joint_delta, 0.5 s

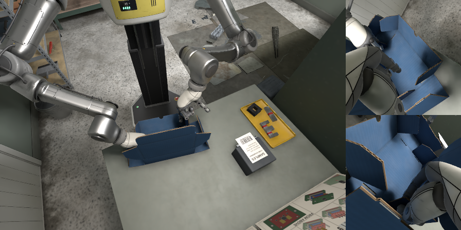R joints 57 49 -87 99 69 -25 -29, 615 -115 27, 27 0 -96, 1 100 0, 0, tips 18 42 122, 20 57 123, 7 50 66, -11 46 60. L joints 33 35 -44 123 46 -90 -28, 544 127 137, 28 33 -90, -4 94 34, 74, tips 9 10 133, 16 -112 134, 7 -47 80, -11 -44 71. Torso joints 877. Base. Camera 896 -21 766, -51 9 -86, 22 97 -3

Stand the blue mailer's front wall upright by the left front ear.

R500496495491512504490500t503510496i501495498m500498502r500500500 L509535474525520488426499t500499500i500500500m500500499r500500500 B500500500
